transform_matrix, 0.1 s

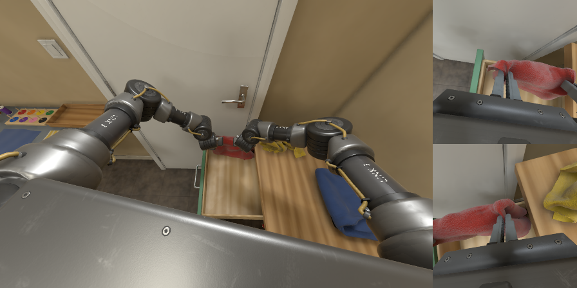R 621 -40 844, 59 -3 -81, 10 -99 11, 5. L 593 123 844, 59 -1 -81, 11 -99 9, 7. Base. Head 12 56. Camera 120 14 1534, 55 12 -83, 21 -98 0
right matrix: 0.801 0.103 0.590 0.621 0.146 -0.989 -0.025 -0.040 0.581 0.107 -0.807 0.844; gripper: 0.005
left matrix: 0.800 0.109 0.590 0.593 0.144 -0.989 -0.012 0.123 0.583 0.095 -0.807 0.844; gripper: 0.007
base: 0.000 0.000 0.000
head: 0.209 0.979

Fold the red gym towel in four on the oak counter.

right matrix: 0.775 0.099 0.624 0.636 0.141 -0.990 -0.018 -0.037 0.616 0.102 -0.781 0.844; gripper: 0.000
left matrix: 0.774 0.105 0.624 0.608 0.139 -0.990 -0.005 0.126 0.618 0.091 -0.781 0.844
head: 0.211 0.976
